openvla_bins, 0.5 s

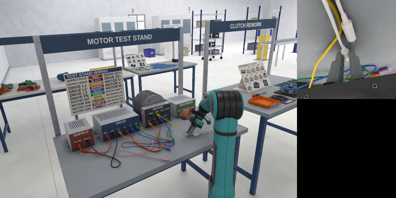R 281 237 1413, -50 86 14, 28 31 -91, 12. Base. Camera 735, -5 -94 -33

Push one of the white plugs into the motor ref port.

95 55 117 131 203 154 1 128 128 128
